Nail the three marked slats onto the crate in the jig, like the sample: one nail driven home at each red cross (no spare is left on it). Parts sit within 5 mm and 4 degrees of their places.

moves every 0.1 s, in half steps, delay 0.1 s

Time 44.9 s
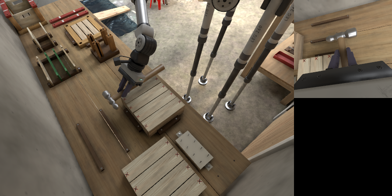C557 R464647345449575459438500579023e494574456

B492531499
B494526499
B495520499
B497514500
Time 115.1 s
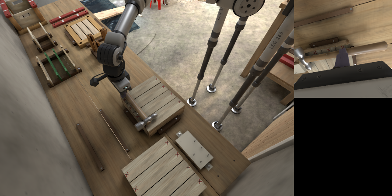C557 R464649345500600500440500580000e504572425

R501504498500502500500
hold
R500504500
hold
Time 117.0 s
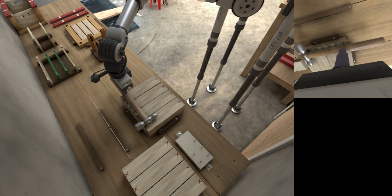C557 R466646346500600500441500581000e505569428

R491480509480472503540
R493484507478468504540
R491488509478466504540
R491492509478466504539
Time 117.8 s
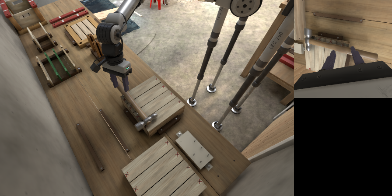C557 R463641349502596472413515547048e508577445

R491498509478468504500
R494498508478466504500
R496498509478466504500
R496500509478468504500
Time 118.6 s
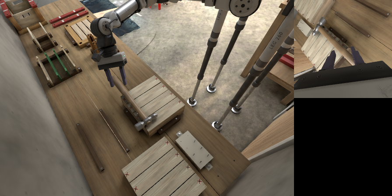C557 R461640353517583447402519498048e510595454

R497498510478466504500
R497498510478468504500
R496498512478468504500
R496500512478468504500
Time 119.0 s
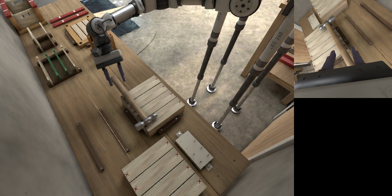C557 R460639355529574439405514472048e510602452

R496502512478466504500
R496504512479468502500
R496504509480472503500
R497504508486478502500
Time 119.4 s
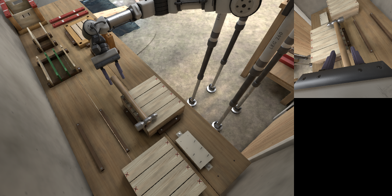C557 R459639358542565436414505449048e509607447

R499502504492488501500
hold
hold
hold
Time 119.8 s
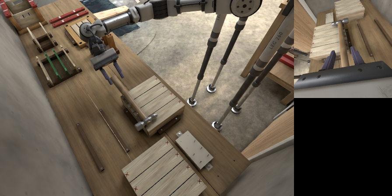C557 R459640359547561436420500441048e508609444

hold
R509530491
R516556484
R520566480500502500500
R514552483
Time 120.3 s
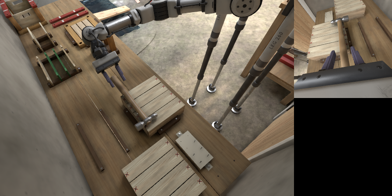C557 R460645357547561436419500441048e509612444

R513542485
R508532489
R506520492
hold
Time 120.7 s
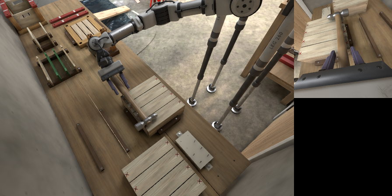C557 R463655354547561436419500442048e511617444

hold
R500500500500500500460
R500500500500500500460
R500500500500502500460
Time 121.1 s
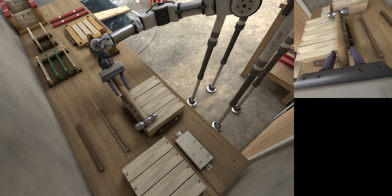C557 R463655354546561436419500442048e511617444

hold
R500500500498500499466
hold
hold
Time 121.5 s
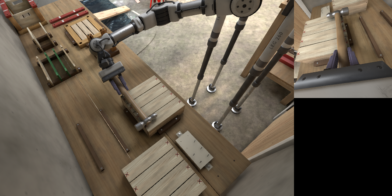C557 R463655354546561436419500442030e511617444

hold
R505482504
R510458507
R513424507
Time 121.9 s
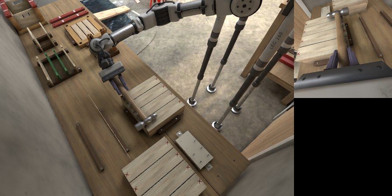C557 R463655354546562436418500442030e511617444

R513402507495500494500
R519406508494506484500
R527426510495512472500
R533454509496514465500
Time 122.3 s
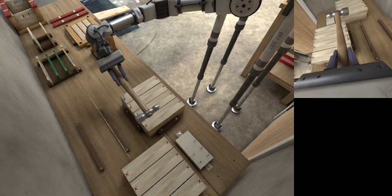C557 R466639356547561436418503443030e511610449

R534474507497514463500
R533488509497516463500
R533488509497516463500
R533488509495516462500
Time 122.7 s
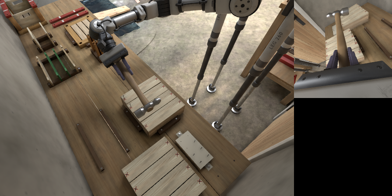C557 R473632357552550431415523453030e514613454

R533486509495516462500
R531486508495516462500
R531486508497514463500e526522529
R531488508497514463500
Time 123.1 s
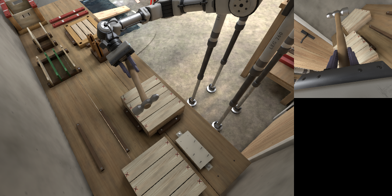C557 R479630359554536424418545464030e519618460

R530488509497516463500
R530488509495516462500
R530488509494516464500
R529488508496514465500
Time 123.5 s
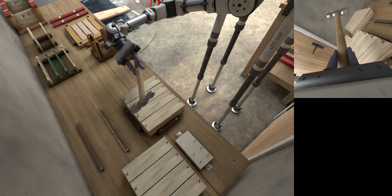C557 R485628361552523418429565474030e525622467

R529488508496514465500
R529488508496514465500
R530488509496516465500
R529488508496516465500
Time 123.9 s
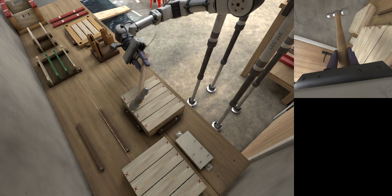C557 R491627363547511412445581481030e534627473

R529488508496516465500
R527490510495516466500
R527488510495516466500
R527488510495514466500
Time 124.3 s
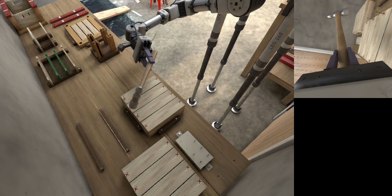C557 R497625364537501407465593488030e544630479

R529490508493514468500
R524492508494512474500
R518492506495508479500
R509494504495504489500
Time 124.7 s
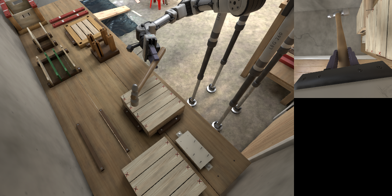C557 R502623366525494403487599490030e554632485

hold
R502496501493500503500
hold
hold
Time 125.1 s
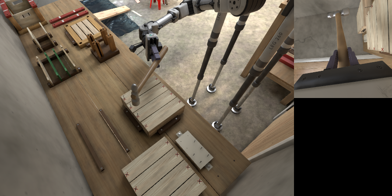C557 R503623367523492403492599490030e556632486

R500498500
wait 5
R502494501
hold
hold
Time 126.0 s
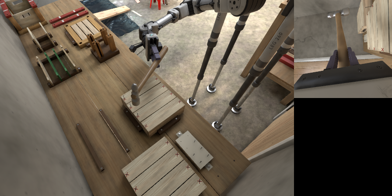C557 R503623367523492403492599490030e556632486

hold
R502466504481500506500
R504458505475500507500
R492560487509500491500
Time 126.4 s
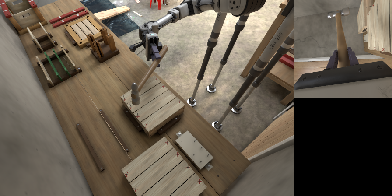C557 R503621367523489403491599487030e557633486

R478666469548500475500
R484604478531498485500
R501464498486500509500
R509412509475502514500
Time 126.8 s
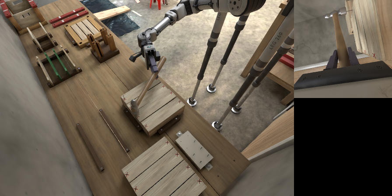C557 R501637364524500403499600499030e552632484

R510426510475500514500
R503464507483500507500
hold
hold
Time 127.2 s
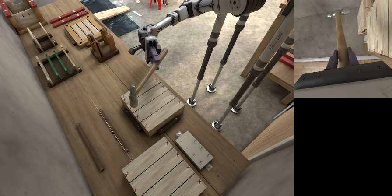C557 R502624365523489403492599487030e555635484

hold
R504454505481496509500
R503438507475494511500
R495556494515496493500e482476504
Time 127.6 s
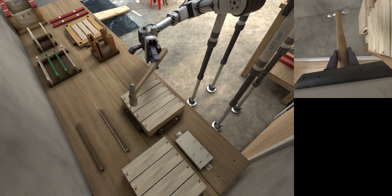C557 R502621365524487404491598484030e555636483

R487684481557500472500e462432519
R488620486537502482500e475454514
R498460496484500508500e503516492
R500406500473502513500e512524494
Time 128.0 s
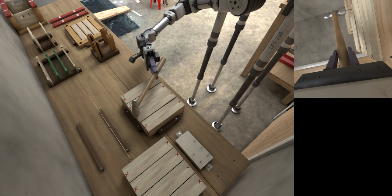C557 R501638363526500403499600500030e551630484

R505424504475500514500e511526491
R502468504e510524490
Re506514495
R500496500e504510495
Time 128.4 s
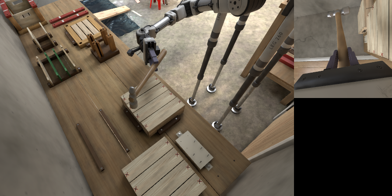C557 R501625364525490404493599487030e552633483

Re504512495
hold
hold
R507452510479498509500
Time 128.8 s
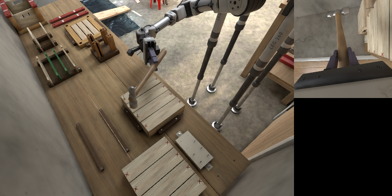C557 R501625364525490404493599488030e552633483

R511436515472498512500
R500554500512498494500
R486684482556500474500
R486620485537500482500
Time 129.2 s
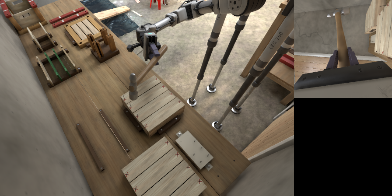C557 R502622365527486405491598483030e553635482

R500452497481500509500
R509360509459502520500
R514368518455500522500
R499528504502500497500
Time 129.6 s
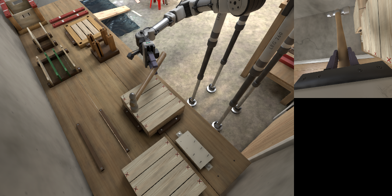C557 R501626363526490404493599488030e552634483

R486674485550500475500
R487618483537500482500
R499460494487500508500
R503404500472502515500
